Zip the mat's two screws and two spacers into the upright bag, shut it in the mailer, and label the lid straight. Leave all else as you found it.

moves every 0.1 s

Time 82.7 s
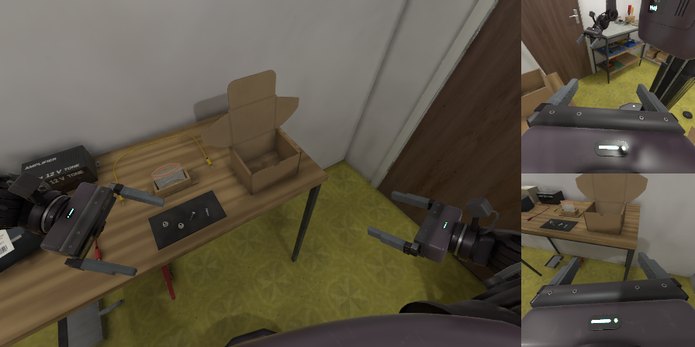C550 R569619319433538564568495573110e616517268 L453595294595530489485512402110e369561223 E485550

R500499499 L500499499
B501497502
B503488508
B506476515
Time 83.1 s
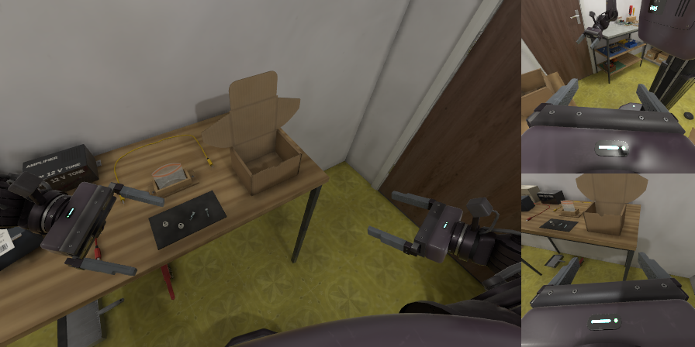C550 R569618319434539564568495573110e617517269 L453595294595530489485512402110e371561224 E485550

B509465522
B511456528
B513449533
B515444536
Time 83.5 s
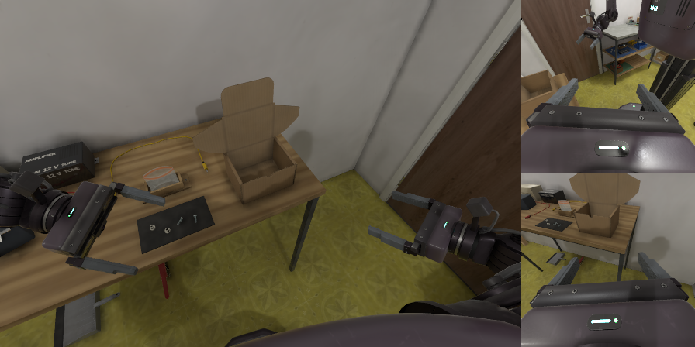C550 R569618319433538564568495573110e614517266 L453595294595531489485512402110e367561224 E485550

B516442538
B515443538
B514446536
B513451532
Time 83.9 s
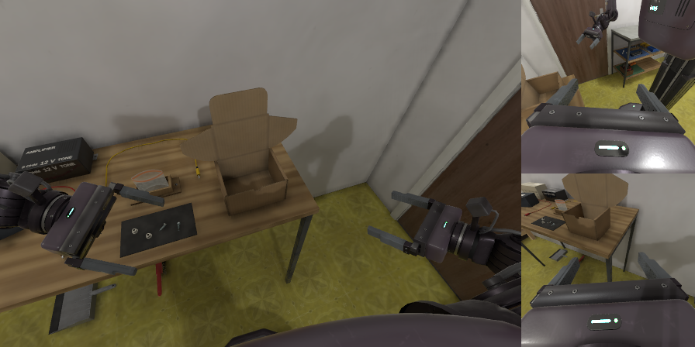C550 R568619319433538564568495574110e613517266 L453595294595531489485512402110e366561223 E485550

B511459527
B508467521
B505478515
B502490507
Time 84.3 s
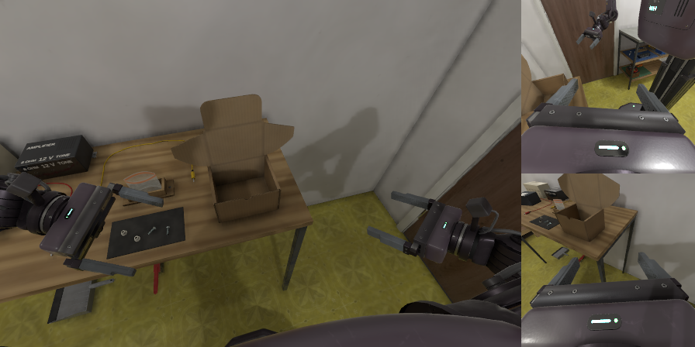C550 R568619319433538564568495574110e615517268 L452595293595531489485512402110e368560222 E485550

hold
L497500497
hold
hold
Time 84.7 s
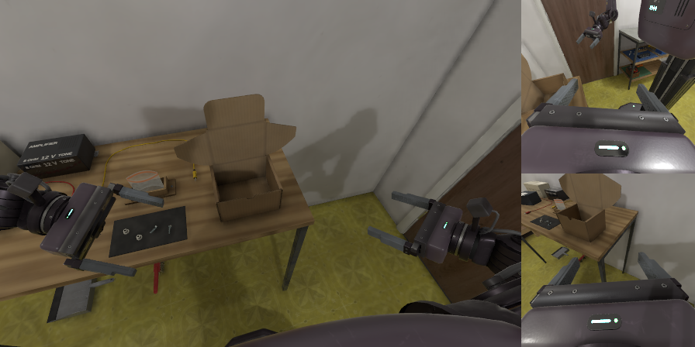C550 R569618319433539564568495573110e617517269 L453595294595530489485512402110e370561223 E485550

hold
hold
hold
hold
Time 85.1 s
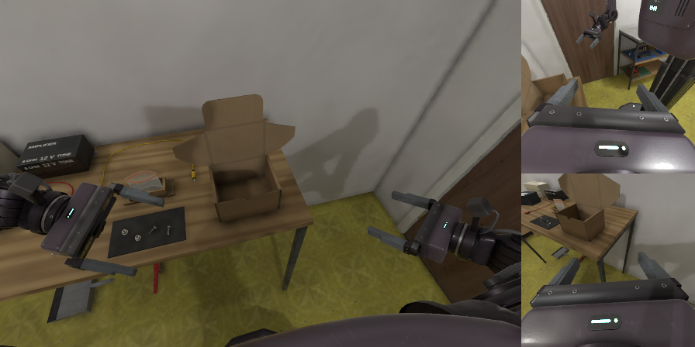C550 R569618319433538564568495573110e616517268 L453595294595531489485512402110e369561223 E485550

hold
E512497
E539492
E570485
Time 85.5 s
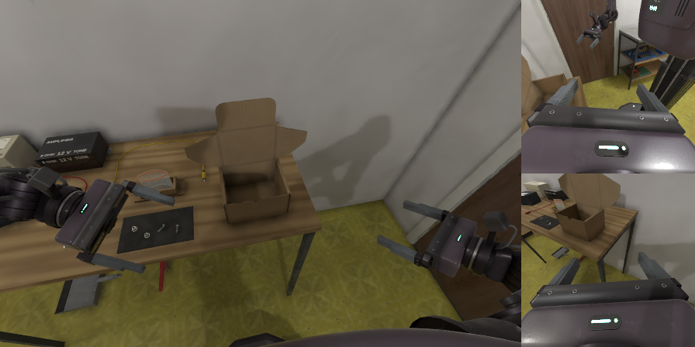C549 R576619312439538570574495567110e619517258 L459596297593531481476512404110e369561234 E491549

E590480
E591480
E569485
hold
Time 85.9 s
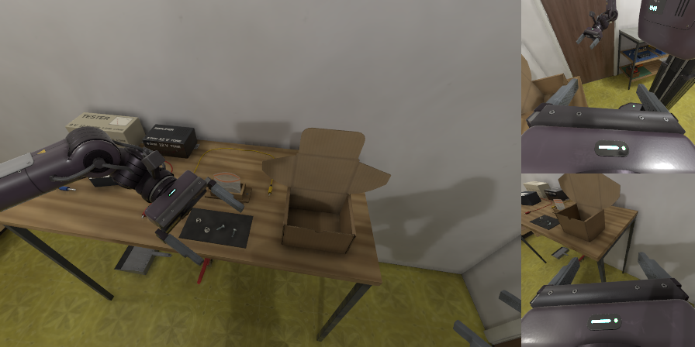C545 R600620279467538586593495537110e621519214 L485597307581530450444512418110e379563279 E511544

hold
hold
hold
hold
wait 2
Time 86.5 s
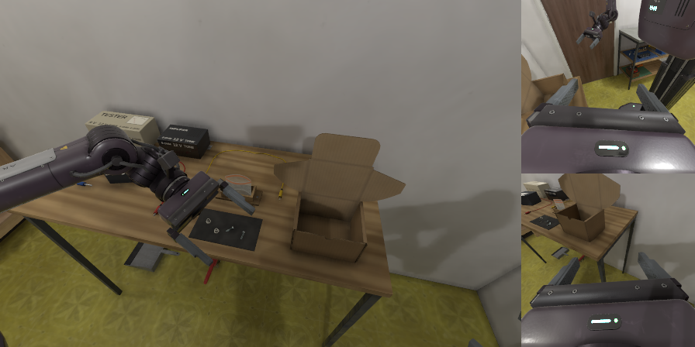C544 R602621276470538587594495534110e620519209 L487597307579530447442512420110e381563283 E513544

L498510508499492502460
L496522517499485504460
L494526520499482505460
L493525520498481506500
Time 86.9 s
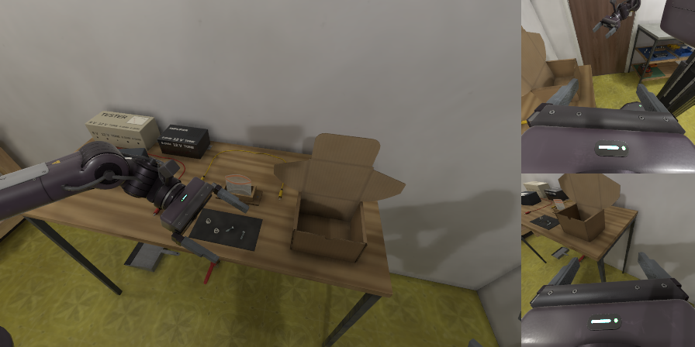C544 R602621276470538587594495534110e620519209 L486606314587535464460507409102e378562278 E513544

L494525520498482506500
L494525521499482505460
L494526521499481505460
L493526520499482505462
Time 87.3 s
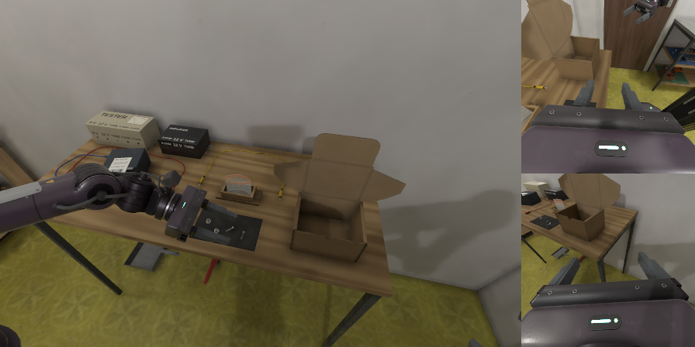C544 R602621276470538587594495534110e620519209 L483618324590541488486502401044e376561273 E513544

L493525520499482505500
L493525520499482506500
L492526520498482506500
L492526521499482505500
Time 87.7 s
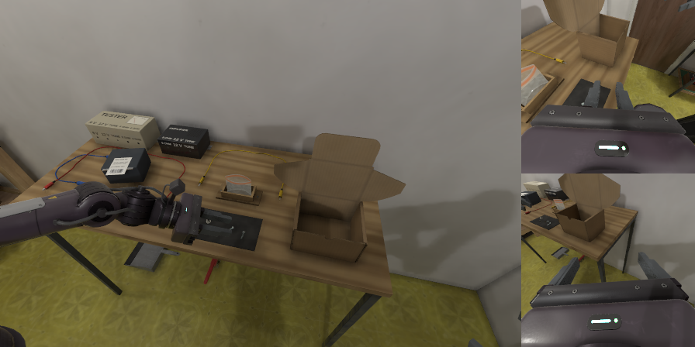C544 R602621276470538587594495534110e620519209 L480630333587549511513500401028e375561272 E513544

L491528522499481505500
L490529522499481505500
L490531523499482505500
L490530523498483505500
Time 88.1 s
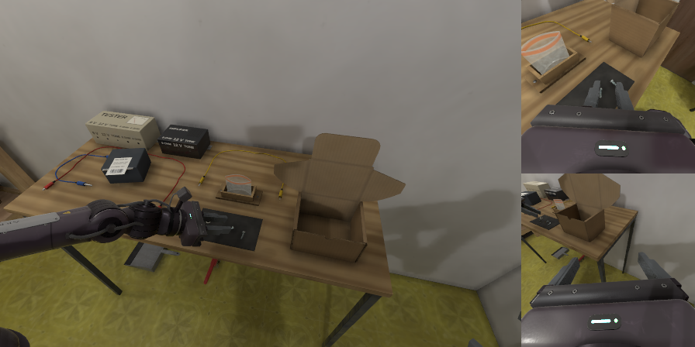C544 R602621276470538587594495534110e620519209 L476643344576555533540500408028e377565273 E513544

L494518514499490503500
L498505503
L499500499500499501500
hold
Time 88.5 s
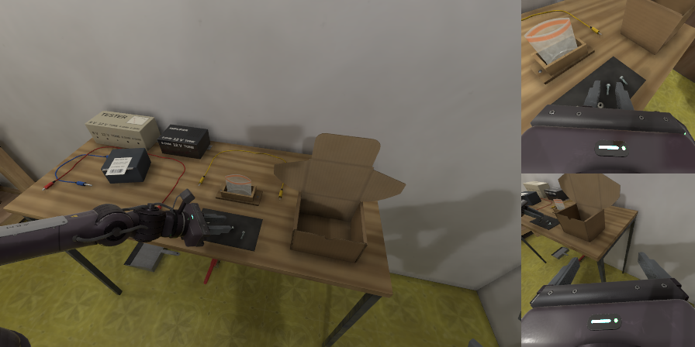C544 R602621276470538587594495534110e620519209 L475646346573558537546500411028e377567275 E513544

hold
hold
hold
L503507500
L506515501
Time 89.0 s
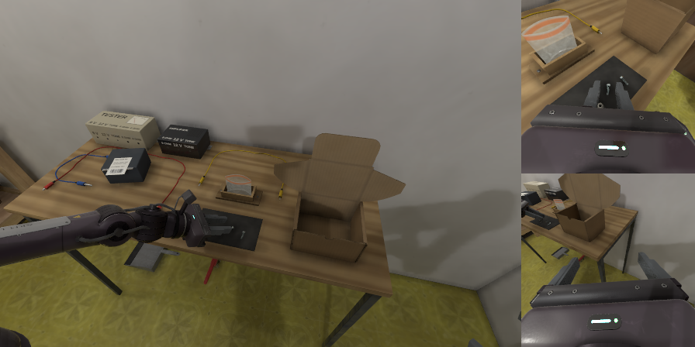C544 R602621276470538587594495534110e620519209 L476647347573558537546500411028e378568275 E513544

L506516501
L503511500
hold
L500500499
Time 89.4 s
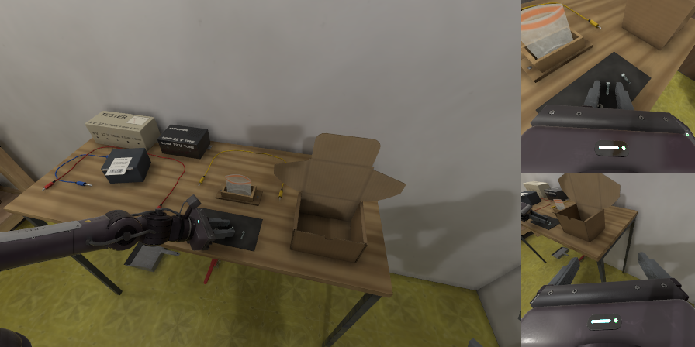C544 R602621276470538587594495534110e620519209 L477652347573558537546500411028e379572277 E513544

L500500499500500500472
hold
hold
hold
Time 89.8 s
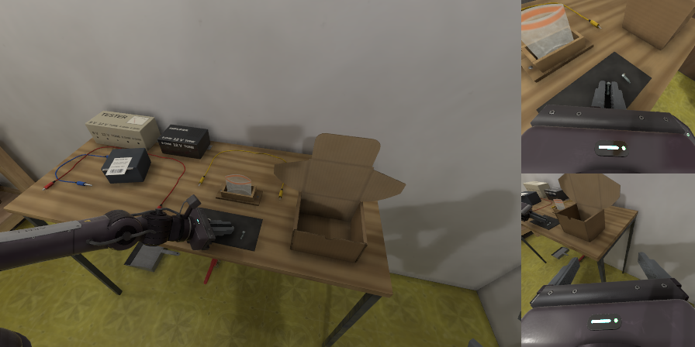C544 R602621276470538587594495534110e621519209 L477652347573558537546500411004e380572277 E513544

hold
hold
L500495500498498502500
L499485500493493505500
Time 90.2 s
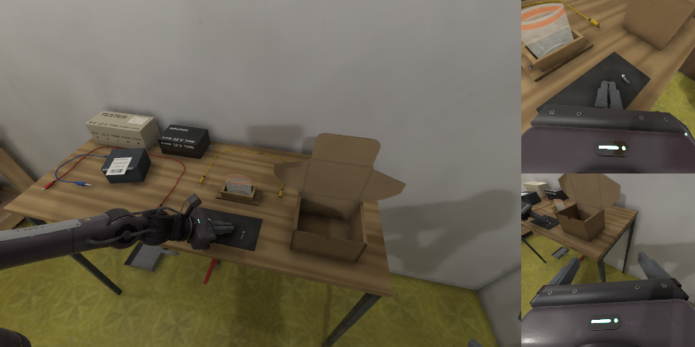C544 R602621276470538587594495534110e621519209 L478652347572559537547499412002e379571277 E513544

L498478504490489507500
L499478509489488509500
L501480515489489509500
L502482520489489509500e515502526
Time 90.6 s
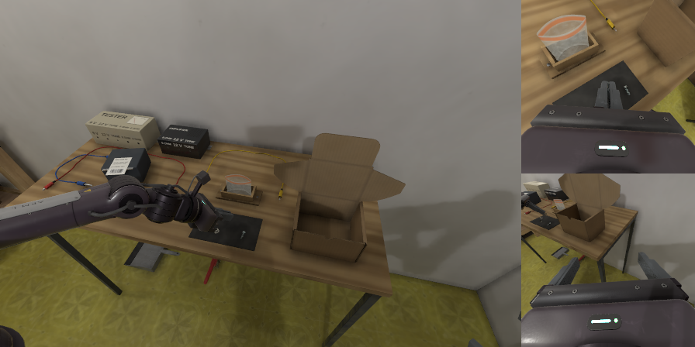C544 R602621276470538587594495534110e620519210 L478642352555574537563492423002e381569281 E513544

L503484523489488509500
L503484523489488509500
L503483522489488509500
L502483521489488509500
